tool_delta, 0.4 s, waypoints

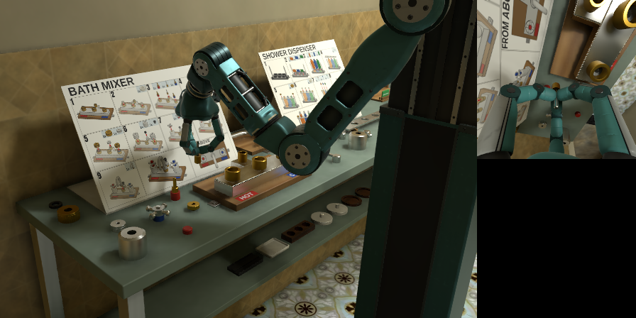R -92 423 1059, -1 100 -1, 54 0 -84, 2, tips 0 -10 136, 8 5 136, -7 4 136. Base. Camera 526, 0 38 92, 100 -1 0

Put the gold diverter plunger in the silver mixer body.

R598487488500501513498t500503498i493496495m507497495 B500500499
